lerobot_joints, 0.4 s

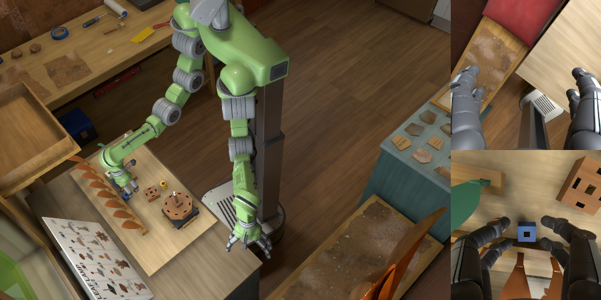R joints -22 16 33 48 40 -119 -53, 551 -16 63, 0 -2 -100, -43 90 -2, 43, tips 18 -30 147, 18 30 147, -18 30 147, -18 -29 147. L joints 65 -42 84 73 133 131 -153, 237 535 189, 8 18 -98, 77 -64 -5, 126, tips 18 74 147, 18 -74 147, -18 -74 147, -18 74 147. Torso joints 824. Base. Camera 502 1039 1540, -23 -56 -80, -88 46 -6
{"right_j1.pos": -21.5, "right_j2.pos": 15.7, "right_j3.pos": 33.1, "right_j4.pos": 48.0, "right_j5.pos": 39.7, "right_j6.pos": -119.5, "right_j7.pos": -53.3, "right_grip.pos": 34, "right_thumb_x.pos": 18.3, "right_thumb_y.pos": -29.6, "right_thumb_z.pos": 146.8, "right_index_x.pos": 18.4, "right_index_y.pos": 29.5, "right_index_z.pos": 147.1, "right_middle_x.pos": -18.4, "right_middle_y.pos": 29.5, "right_middle_z.pos": 146.7, "right_ring_x.pos": -18.4, "right_ring_y.pos": -29.4, "right_ring_z.pos": 146.6, "left_j1.pos": 65.4, "left_j2.pos": -41.8, "left_j3.pos": 84.5, "left_j4.pos": 73.0, "left_j5.pos": 132.6, "left_j6.pos": 130.8, "left_j7.pos": -153.0, "left_grip.pos": 100, "left_thumb_x.pos": 18.4, "left_thumb_y.pos": 74.0, "left_thumb_z.pos": 146.6, "left_index_x.pos": 18.4, "left_index_y.pos": -74.1, "left_index_z.pos": 146.5, "left_middle_x.pos": -18.4, "left_middle_y.pos": -74.1, "left_middle_z.pos": 146.5, "left_ring_x.pos": -18.4, "left_ring_y.pos": 74.1, "left_ring_z.pos": 146.5, "t1.pos": 824.4, "forward.pos": 0.0, "left.pos": 0.0, "turn_left.pos": 0.0}

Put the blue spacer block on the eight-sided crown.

{"right_j1.pos": -21.7, "right_j2.pos": 16.1, "right_j3.pos": 31.5, "right_j4.pos": 47.6, "right_j5.pos": 38.3, "right_j6.pos": -117.0, "right_j7.pos": -54.2, "right_grip.pos": 34, "right_thumb_x.pos": 18.3, "right_thumb_y.pos": -29.6, "right_thumb_z.pos": 146.8, "right_index_x.pos": 18.4, "right_index_y.pos": 29.6, "right_index_z.pos": 147.0, "right_middle_x.pos": -18.4, "right_middle_y.pos": 29.6, "right_middle_z.pos": 146.6, "right_ring_x.pos": -18.4, "right_ring_y.pos": -29.5, "right_ring_z.pos": 146.5, "left_j1.pos": 65.4, "left_j2.pos": -41.7, "left_j3.pos": 84.5, "left_j4.pos": 73.0, "left_j5.pos": 132.5, "left_j6.pos": 130.8, "left_j7.pos": -153.0, "left_grip.pos": 100, "left_thumb_x.pos": 18.4, "left_thumb_y.pos": 74.0, "left_thumb_z.pos": 146.6, "left_index_x.pos": 18.4, "left_index_y.pos": -74.1, "left_index_z.pos": 146.5, "left_middle_x.pos": -18.4, "left_middle_y.pos": -74.1, "left_middle_z.pos": 146.5, "left_ring_x.pos": -18.4, "left_ring_y.pos": 74.1, "left_ring_z.pos": 146.5, "t1.pos": 824.4, "forward.pos": 0.0, "left.pos": 0.0, "turn_left.pos": 0.0}
